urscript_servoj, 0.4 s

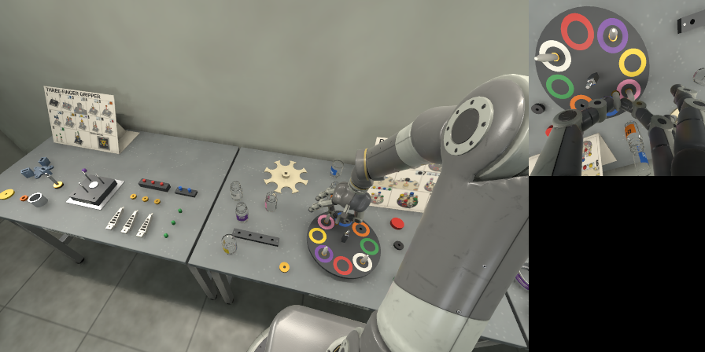R joints 9 24 11 121 -12 39 -78, 516 25 135, 2 6 -100, 33 94 6, 7, tips 0 -17 175, 30 97 175, 0 14 177, -30 97 175. Torso joints 748. Base. Camera 16 176 855, 64 17 -75, 25 -97 0
servoj([0.1484, 0.4230, 0.1902, 2.1161, -0.2093, 0.6806, -1.3571])
rq_move(243)
set_thumb([0.000, -0.017, 0.175])
set_index([0.030, 0.097, 0.175])
set_middle([0.000, 0.014, 0.177])
set_ring([-0.030, 0.097, 0.175])
set_torso([0.748])
set_base([0.000, 0.000, 0.0000])

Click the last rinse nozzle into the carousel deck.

servoj([0.2588, 0.5123, 0.1028, 2.0279, -0.1616, 0.6764, -1.4079])
rq_move(255)
set_thumb([0.000, 0.000, 0.168])
set_index([0.030, 0.095, 0.176])
set_middle([0.000, -0.013, 0.164])
set_ring([-0.030, 0.095, 0.176])
set_base([0.000, 0.000, -0.0002])
